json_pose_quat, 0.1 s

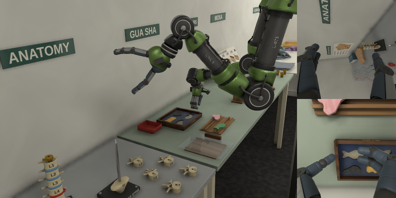R 455 -409 76, 1 0 -100, 20 98 0, 48, tips 0 -33 129, 12 32 131, -12 32 131. L 569 372 504, 91 28 -32, -30 -10 -95, 126, tips 0 75 145, 12 -74 147, -12 -74 147. Base. Camera 196 1210 722, 32 -89 -33, -95 -32 -6
{"right": {"position": [0.455, -0.409, 0.076], "rotation": [0.006, 0.098, 0.995, 0.002], "gripper": 0.048, "thumb": [0.000, -0.033, 0.129], "index": [0.012, 0.032, 0.131], "middle": [-0.012, 0.032, 0.131]}, "left": {"position": [0.569, 0.372, 0.504], "rotation": [0.469, -0.653, 0.481, -0.349], "gripper": 0.126, "thumb": [0.000, 0.075, 0.145], "index": [0.012, -0.074, 0.147], "middle": [-0.012, -0.074, 0.147]}, "base": [0.000, 0.000, 0.000]}

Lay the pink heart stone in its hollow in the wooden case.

{"right": {"position": [0.402, -0.412, 0.074], "rotation": [0.000, 0.330, 0.944, 0.001]}, "left": {"position": [0.569, 0.371, 0.504]}}
